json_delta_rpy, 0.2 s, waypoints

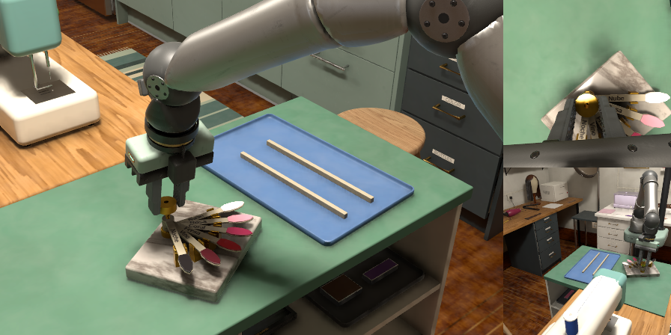R 643 195 884, 22 -2 -98, -10 -99 -1, 29. Camera -51 598 1451, 66 -53 -54, -62 -78 1

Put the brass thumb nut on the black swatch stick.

{"arm": {"position": {"x": -0.9, "y": 0.3, "z": -8.9}, "rotation": {"roll": -0.1, "pitch": 0.6, "yaw": 0.0}, "grip": 0.17}}
